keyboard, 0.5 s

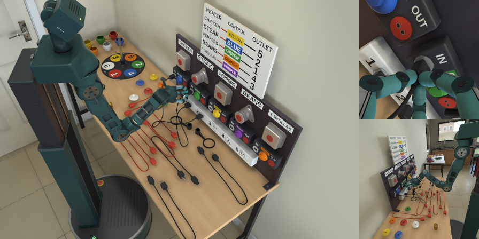R 44 1121 1235, 75 39 53, 66 -46 -59, 7, tips 0 -13 152, 7 4 150, -13 7 151. Base. Camera 1308, 1 73 68, 100 -1 0

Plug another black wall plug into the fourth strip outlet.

> a24 r33 s18 z33 thumb 0 -18 2 index 18 10 3 middle -16 9 3
